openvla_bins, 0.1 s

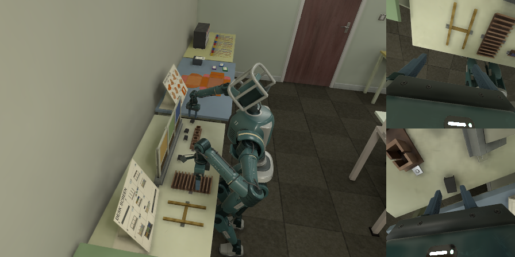R -4 -106 2339, -5 81 58, -93 -24 26, 45. L 31 250 1353, -5 81 58, 16 -57 81, 110. Base. Camera 1342, 5 -81 -58

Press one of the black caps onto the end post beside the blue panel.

128 128 128 128 128 128 104 128 128 128 128 128 128 255 128 128 128
